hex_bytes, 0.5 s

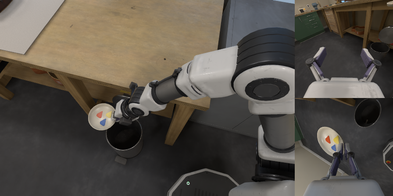R -119 656 243, -49 87 9, 87 50 -7, 5. L -254 680 -322, -60 17 78, 79 22 57, 96. Camera 1528, 0 89 45, 100 0 0

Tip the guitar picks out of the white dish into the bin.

8C4AF0D1078B96B74FFF78008007FF800800800000
